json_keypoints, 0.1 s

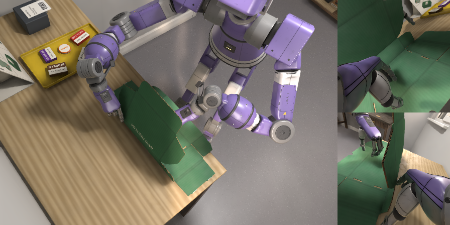R 499 -245 75, -23 -4 -97, 41 90 -13, 72, tips 15 -12 123, 15 106 124, 6 44 75, -10 40 66. L 402 -17 41, 3 -6 -100, -85 53 -6, 46, tips 15 -12 124, 21 -70 126, 4 -76 125, -12 -75 122. Base. Camera 998 166 1201, -47 -17 -87, -54 83 13
{"right": {"points": [526.7, -239.7, 191.3, 480.7, -286.2, 80.7, 518.1, -203.3, 68.4], "thumb": [15.0, -12.0, 122.8], "index": [15.1, 105.9, 123.6], "middle": [6.1, 43.7, 74.6], "ring": [-9.8, 40.2, 66.3]}, "left": {"points": [398.5, -9.3, 160.9, 373.5, 0.8, 39.3, 429.8, -34.4, 43.0], "thumb": [14.9, -11.7, 124.5], "index": [21.2, -70.0, 125.6], "middle": [4.3, -76.2, 125.4], "ring": [-12.4, -75.5, 121.9]}, "base": [0.0, 0.0, 0.000]}

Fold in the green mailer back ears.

{"right": {"points": [526.5, -239.5, 190.9, 480.4, -286.3, 80.4, 517.8, -203.2, 68.0], "thumb": [15.0, -12.1, 123.2], "index": [15.3, 106.2, 123.8], "ring": [-9.8, 40.2, 66.0]}, "left": {"points": [406.8, 29.9, 163.1, 393.6, 32.3, 41.3, 432.5, 1.9, 46.6], "thumb": [14.8, -22.6, 124.5], "index": [21.2, -65.3, 125.5], "middle": [4.3, -64.8, 125.4], "ring": [-12.4, -67.2, 121.7]}, "base": [-0.1, -0.1, 0.000]}
